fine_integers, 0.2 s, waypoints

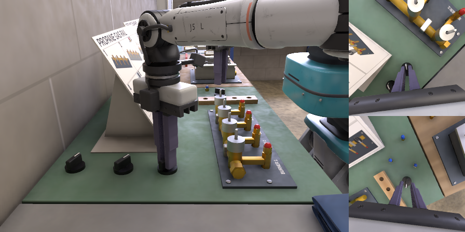R 313 -228 59, 0 0 -100, -59 -80 0, 26. L 477 273 23, 0 0 -100, -74 68 0, 11. Base. Camera 431 757 316, 5 -93 -37, -100 -4 -3
31319,-22788,5880,29831,-9828,36,2583,47729,27283,2328,12643,-28734,12,1146,0,0,0

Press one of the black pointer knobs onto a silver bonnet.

31337,-22768,5869,29832,-9829,36,2583,47734,27283,2345,12644,-28739,15,0,-10,2,0
